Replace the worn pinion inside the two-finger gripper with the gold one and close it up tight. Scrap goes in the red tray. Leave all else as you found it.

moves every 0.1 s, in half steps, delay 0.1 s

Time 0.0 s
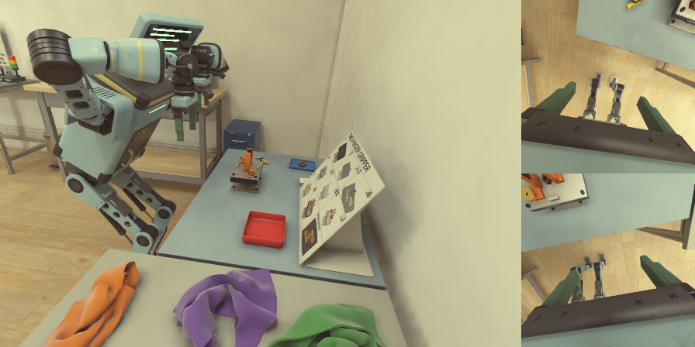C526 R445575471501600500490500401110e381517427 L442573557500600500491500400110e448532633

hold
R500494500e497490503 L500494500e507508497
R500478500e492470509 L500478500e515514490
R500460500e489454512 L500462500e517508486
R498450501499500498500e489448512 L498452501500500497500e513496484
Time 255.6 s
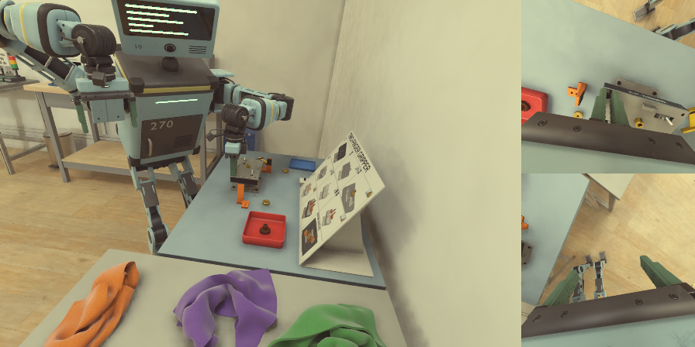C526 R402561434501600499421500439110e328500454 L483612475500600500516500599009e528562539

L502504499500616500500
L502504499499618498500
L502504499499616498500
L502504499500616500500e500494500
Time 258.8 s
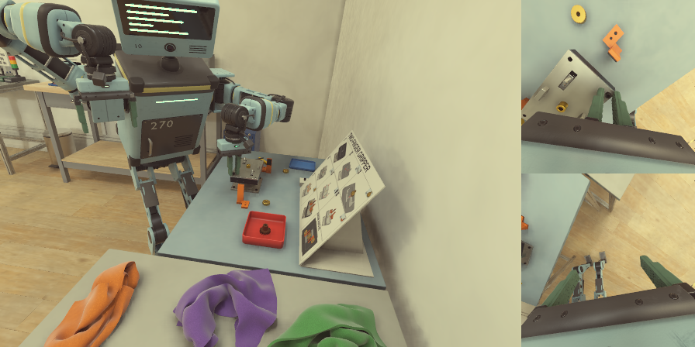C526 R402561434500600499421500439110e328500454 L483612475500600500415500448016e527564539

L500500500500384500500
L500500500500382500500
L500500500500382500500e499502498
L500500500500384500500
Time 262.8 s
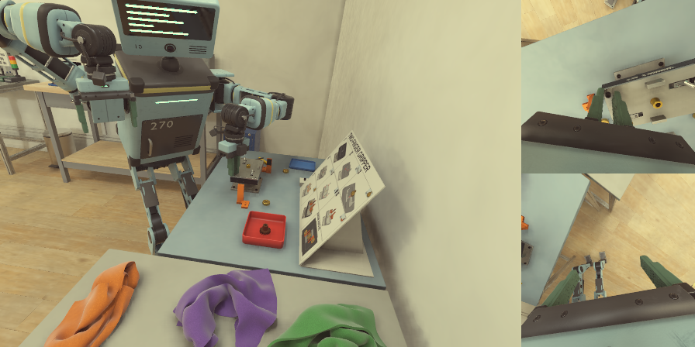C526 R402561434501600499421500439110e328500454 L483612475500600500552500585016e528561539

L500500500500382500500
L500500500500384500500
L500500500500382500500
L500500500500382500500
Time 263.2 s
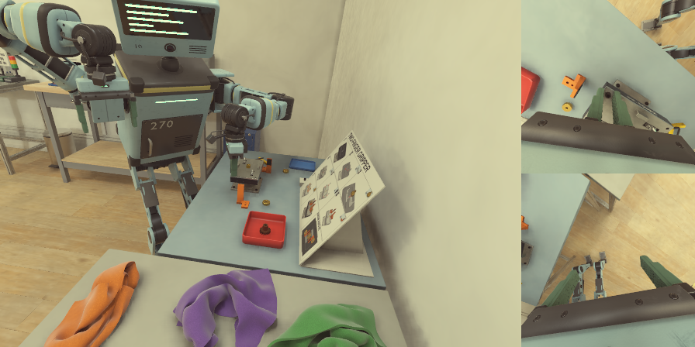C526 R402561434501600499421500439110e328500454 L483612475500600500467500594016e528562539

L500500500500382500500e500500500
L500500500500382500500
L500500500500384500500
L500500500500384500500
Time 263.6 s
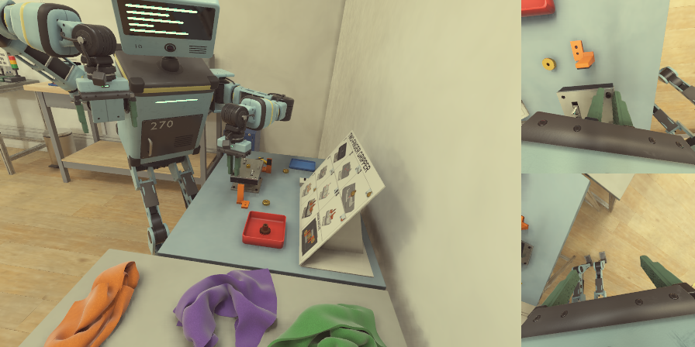C526 R402561434501600499421500439110e328500454 L483612475500600500406500533016e527562539

L500500500500382500500e500500500
L500500500500382500500
L500500500500382500500
L500500500498382501500
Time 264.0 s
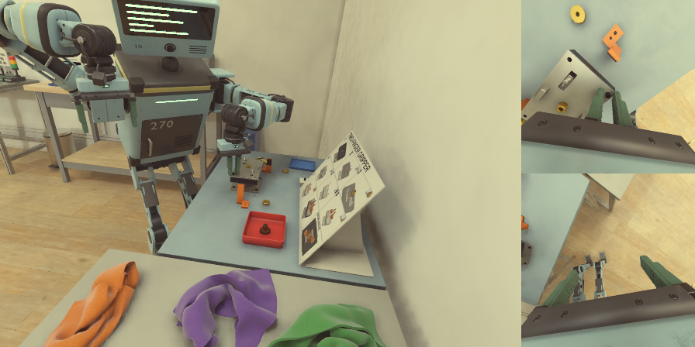C526 R402561434501600499421500439110e328500454 L483612475500600500414501449016e527563539

L500500500500382500500e500500500
L500500500500382500500
L500500500500382500500
L500500500500384500500
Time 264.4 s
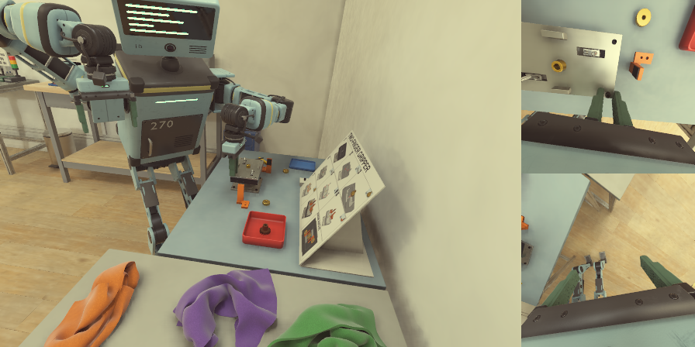C526 R402561434501600499421500439110e328500454 L483612475500600500475500403016e527564539

L500500500500390500500e499502498
L500500500500430500500
hold
hold
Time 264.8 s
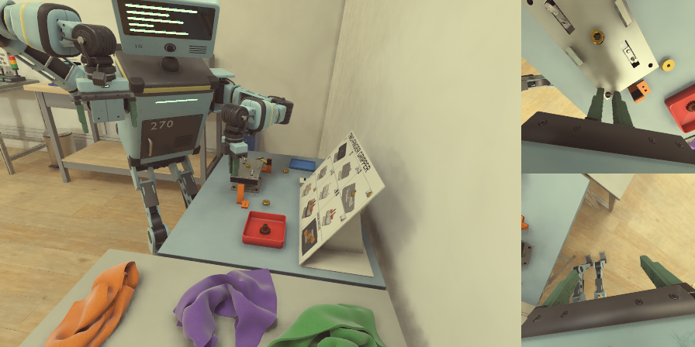C526 R402561434501600499421500439110e328500454 L483612475500600501556500417016e527565539

hold
L500500500500550500484
L500500500500598500500
L500500500500616500500
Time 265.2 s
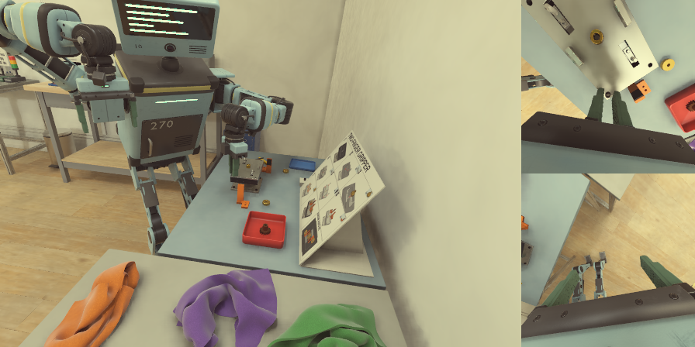C526 R402561434501600499421500439110e328500454 L483612475500600501544500410010e527566539

L500500500500616500500e501490502
L500500500500616500500
L500500500500618500500
L500500500500618500500e503496503
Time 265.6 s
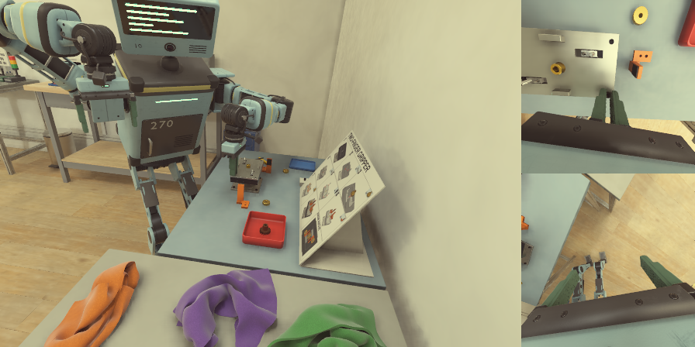C526 R402561434501600499421500439110e328500454 L483612475500600500470500405009e527564539

L500500500500618500500
L500500500501618502500
L500500500501616502500e501494502
L500500500500616500500
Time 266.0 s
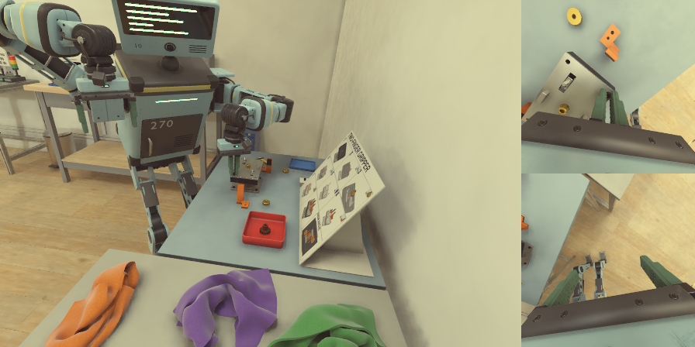C526 R402561434501600499421500439110e328500454 L483612475500600500403500474008e527564539

L500500500500618500500
L500500500500618500500e500490497
L500500500500618500500
L500500500500616500500
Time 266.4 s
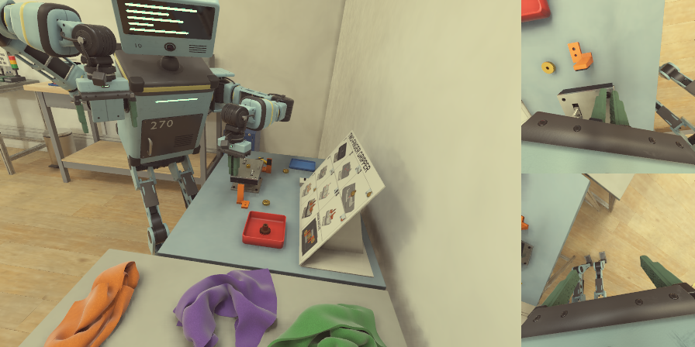C526 R402561434500600499421500439110e328500454 L483612475500600500419500558008e527562539

L500500500500618500500
L500500500500620500500e500494500
L500500500500620500500
L500500500500618500500
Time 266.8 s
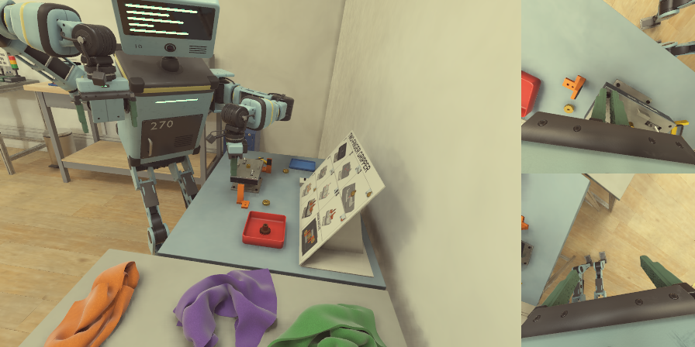C526 R402561434501600499421500439110e328500454 L483612475500600500494500600008e527562539

L500500500500618500500e500494500
L500500500500616500500
L500500500500618500500
L500500500500618500500
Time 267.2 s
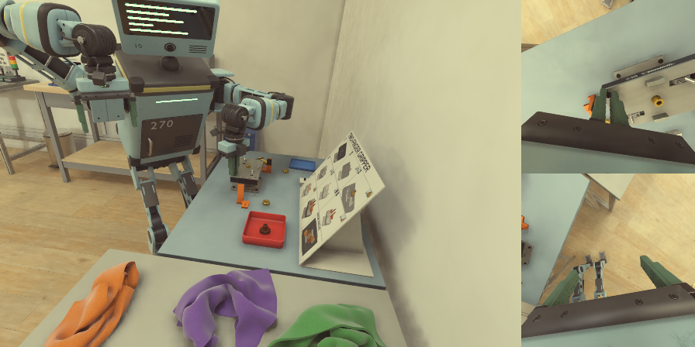C526 R402561434501600499421500439110e328500454 L483612475500600500573500568008e527561539

L500500500500616500500e501494502
L500500500500616500500
L500500500500602500510
L500500500500520500507
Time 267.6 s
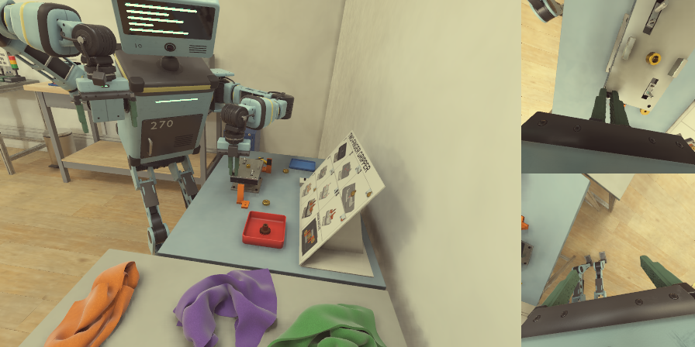C526 R402561434501600499421500439110e328500454 L483612475500600500599500487008e527560539

L500500500500432500500e501498502
L500500500500390500500
L500500500500382500500
L500500500500382500500e501500502
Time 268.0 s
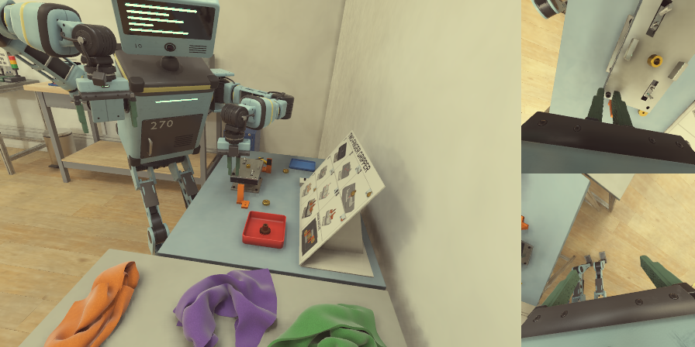C526 R402561434500600499421500439110e328500454 L483612475500600500600500503015e527560539

L500498500500382500500
L500498500500382500500
L500502500500382500500
L500500500499382498500e500500500
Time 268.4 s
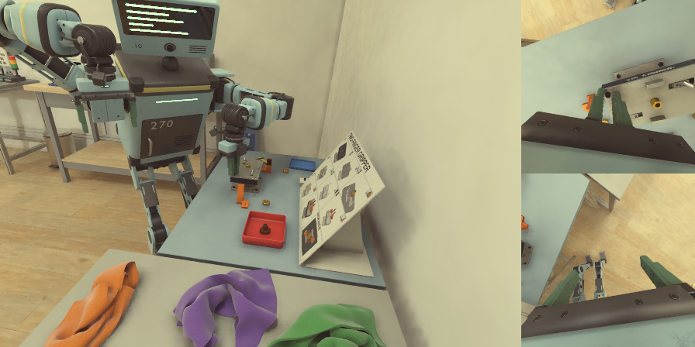C526 R402561434501600499421500439110e328500454 L483612475500600500552500585015e527561539

L500500500500382500500
L500500500500382500500
L500500500500384500500e500500500
L500500500500384500500
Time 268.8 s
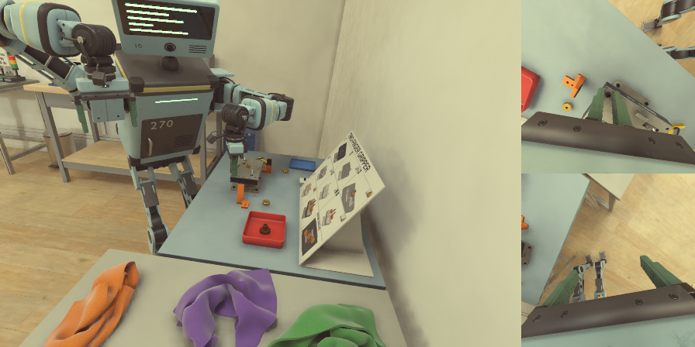C526 R402561434501600499421500439110e328500454 L483612475500600500466500594015e527562539

L500500500500382500500
L500502500501382502500e500504500
L500500500500382500500
L500498500500382500500
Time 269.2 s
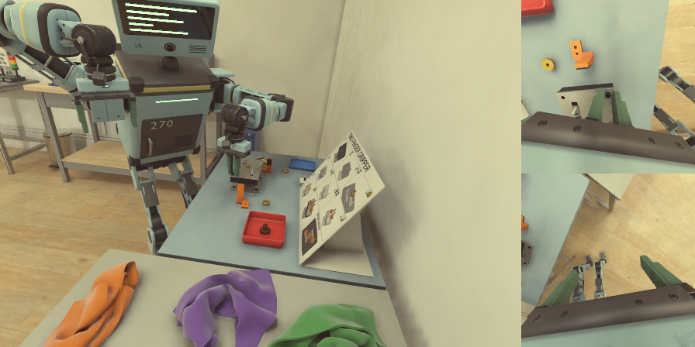C526 R402561434501600499421500439110e328500454 L483612475500600500410500544015e527563539

L498500501500384500500
L500500500500382500500e500500500
L500500500500382500500
L502500499500382500500
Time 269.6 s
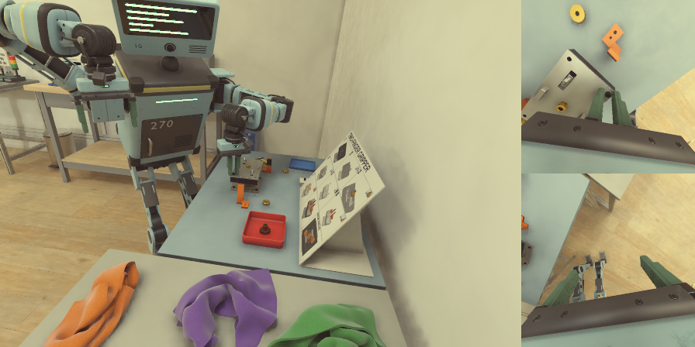C526 R402561434501600499421500439110e328500454 L483612475500600500409500459015e527564539

L500500500500382500500
L500500500500382500500e501502502
L500500500500382500500
L500500500499382498500
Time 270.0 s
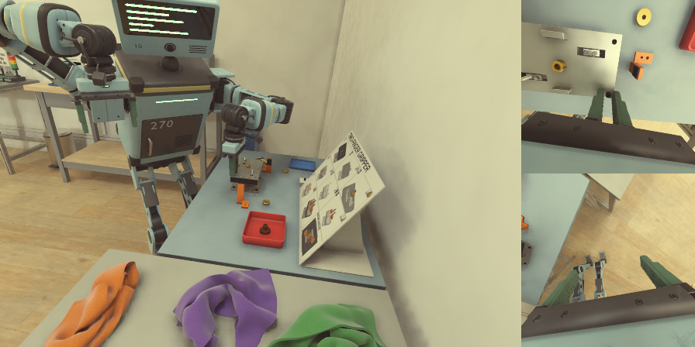C526 R402561434500600499421500439110e328500454 L483612475500600501486501401015e527565539

L500500500499400498485
L500500500500482500500e501498502
L500500500500570500500
L500500500500610500500
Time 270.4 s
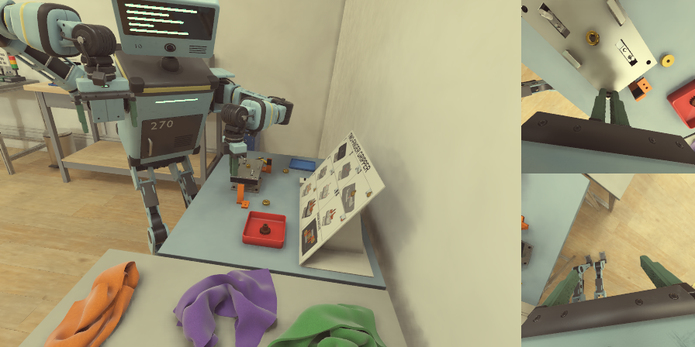C526 R402561434501600499421500439110e328500454 L483612475500600500542500409009e527566539

L500500500500618500500e501492502
L500500500501618502500
L500500500501618502500
L500500500500616500500e501494502
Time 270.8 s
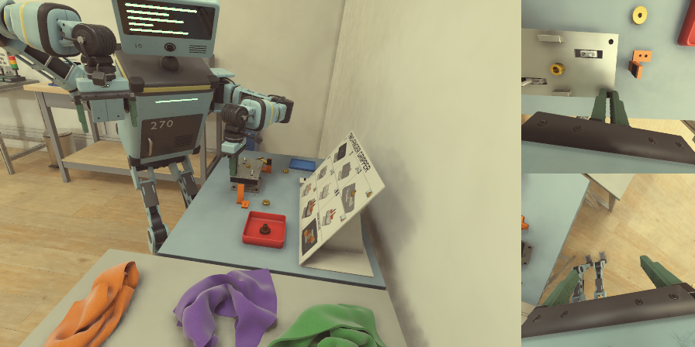C526 R402561434501600499421500439110e328500454 L483612475500600500459500409009e527564539

L500500500500618500500
L500500500500618500500
L500500500500618500500e500490497
L500500500500618500500
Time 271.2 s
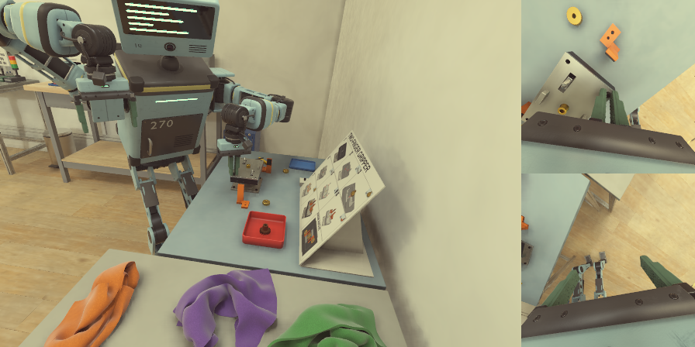C526 R402561434501600499421500439110e328499454 L483612475500600500407500463009e527564539

L500500500500618500500
L500500500500618500500
L500500500500616500500e500494500
L500500500500618500500
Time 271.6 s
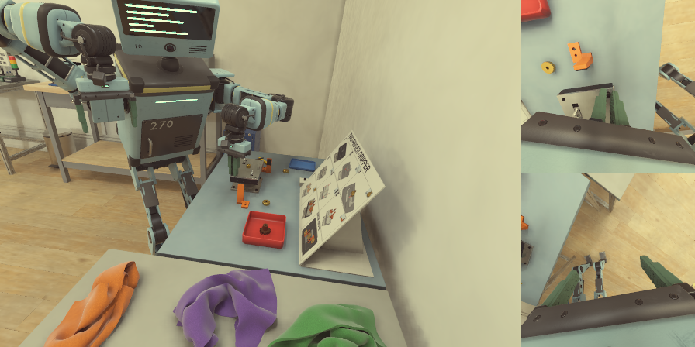C526 R402561434501600499421500439110e328500454 L483612475500600500418500558009e527563539

L500500500500616500500
L500500500500618500500e501494502
L500500500500618500500
L500500500500618500500
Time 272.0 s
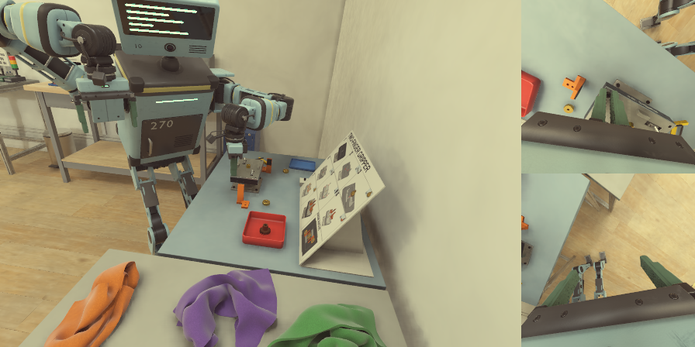C526 R402561434501600499421500439110e328500454 L483612475500600500493500600009e527562539

L500500500500618500500e501496502
L500500500500618500500
L500500500500618500500
L500500500500620500500e501496502
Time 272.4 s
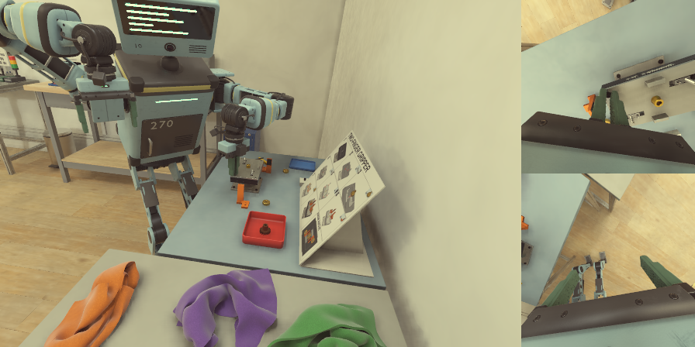C526 R402561434501600499421500439110e328500454 L483612475500600500573500569009e527561539

L500500500500618500500
L500500500500618500500
L500500500500608500500e501496502
L500500500500568500500
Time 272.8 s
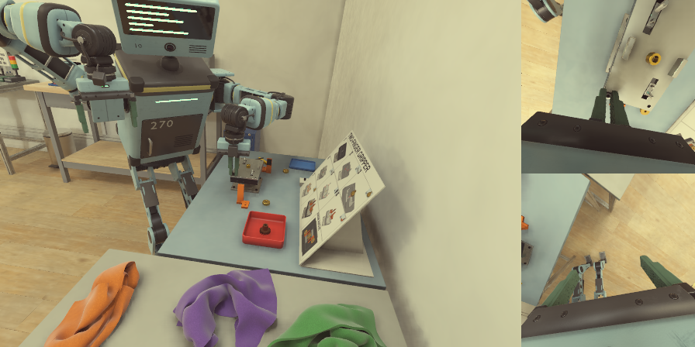C526 R402561434501600499421500439110e328500454 L483612475500600500599500486009e527561539

L500500500500524500500
hold
hold
L500500500500452500510
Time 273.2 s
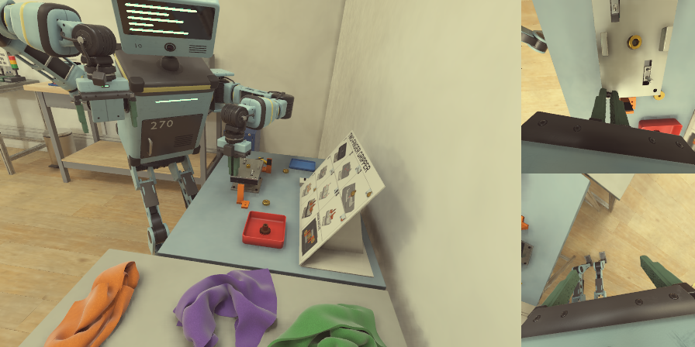C526 R402561434501600499421500439110e328500454 L483612475500600500590500457009e527560539

L500500500500402500507
L500500500500382500500e500500500
L500500500500382500500
L500498500500384500500
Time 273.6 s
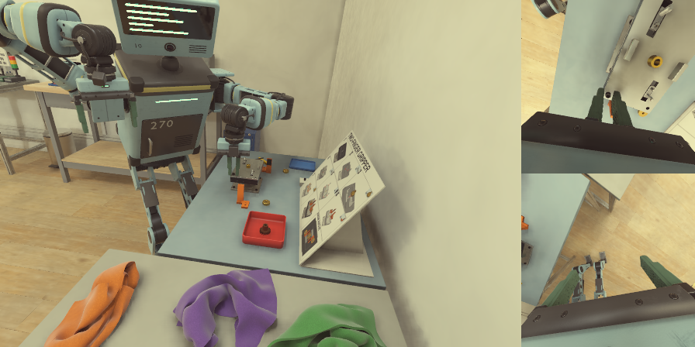C526 R402561434501600499421500439110e328500454 L483612475500600500599500514016e527561539

L500500500500384500500e500500500
L500500500500382500500
L500500500500382500500
L500500500500384500500
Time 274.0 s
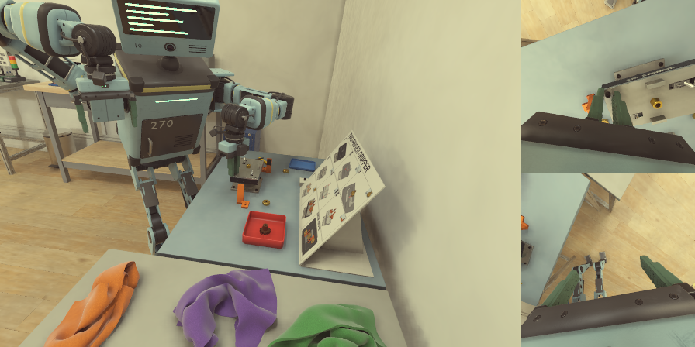C526 R402561434501600499421500439110e328500454 L483612475500600500561500579016e527561539

L500500500499382498500e501500502
L500500500500382500500
L500500500500382500500
L500500500500382500500e499500498
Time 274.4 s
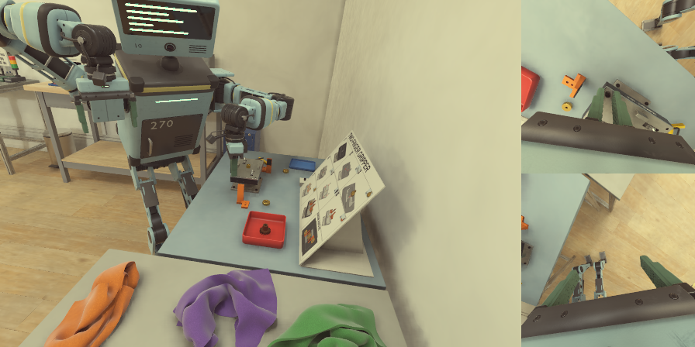C526 R402561434500600499421500439110e328500454 L483612475500600500477500597016e527562539

L500500500500384500500
L500500500500384500500
L500500500501382502500e500504500
L500500500500382500500
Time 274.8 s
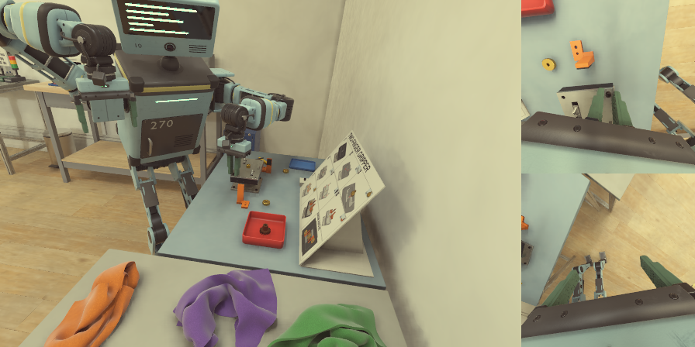C526 R402561434501600499421500439110e328500454 L483612475500600500406500534016e527563539

L500500500500382500500
L500500500500382500500e500504500
L500498500500382500500
L500500500500382500500
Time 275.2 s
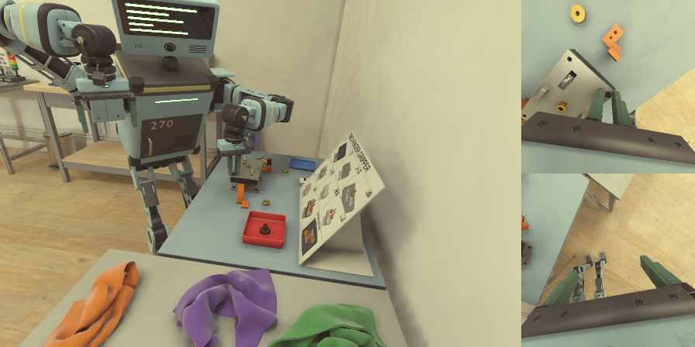C526 R402561434501600499421500439110e328500454 L483612475500600500414500448016e527564539

L500500500500382500500e500504500
L500500500500382500500
L500500500499382498500
L500500500500382500500e499502498
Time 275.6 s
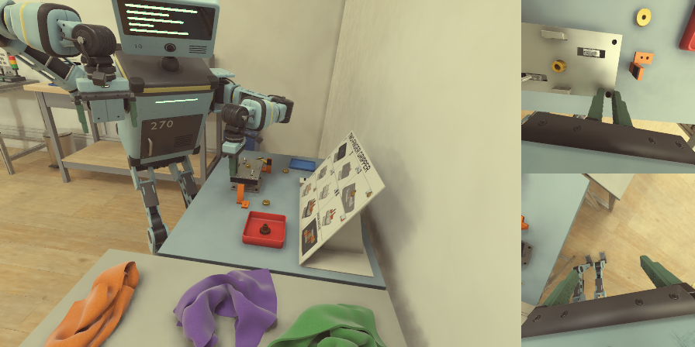C526 R402561434501600499421500439110e328500454 L483612475500600500486500401016e527565539

L500500500500398500484
L500500500500482500500
L500500500500570500500
L500500500500610500500
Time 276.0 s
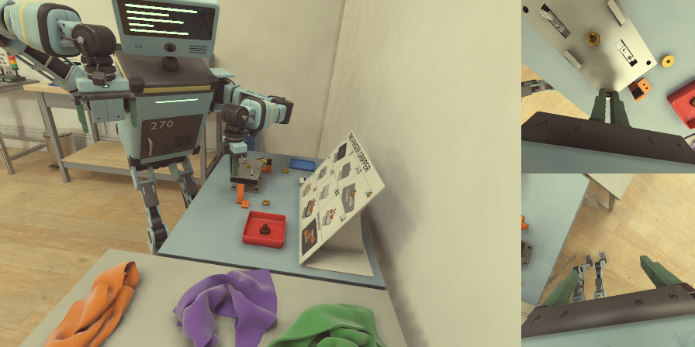C526 R402561434501600499421500439110e328500454 L483612475500600500542500409009e527565539

L500500500500616500500e501490502
L500502500500618500500
L500502500500618500500
L498500501500618500500e503496503
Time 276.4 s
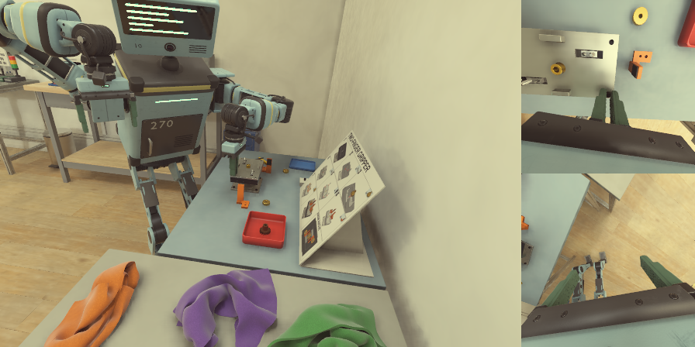C526 R402561434501600499421500439110e328500454 L483612475500600500470500404008e527564539

L498500501501618502500
L498500501501618502500
L498500501500618500500e500490497
L500500500500618500500
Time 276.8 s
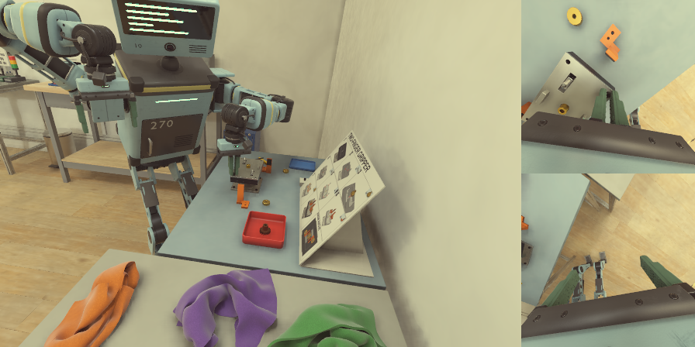C526 R402561434501600499421500439110e328500454 L483612475500600500407500463008e527564539

L501502502500618500500
L501500502500616500500
L501500502502618499500e500492500
L501500502500618497500
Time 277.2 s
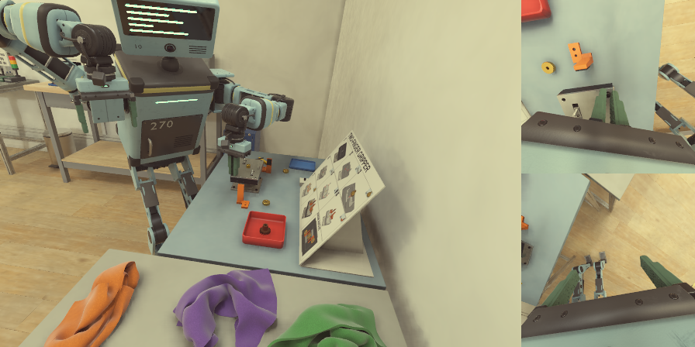C526 R402561434501600499421500439110e328500454 L483612475499600500412500548008e527563539

L501500502500618500500
L501500502500618500500e500494500
L501500502500618500500
L502502499499616498500
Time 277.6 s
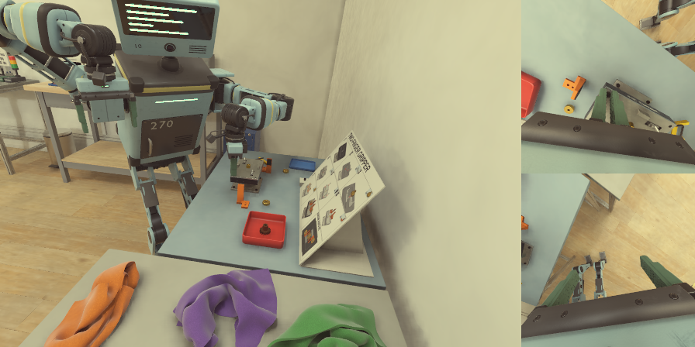C526 R402561434501600499421500439110e328500454 L483612475499600500494500600008e527561539

L502500499499616498500
L502500499500618500500e501492502
L502500499500618500500
L500502500500618500500
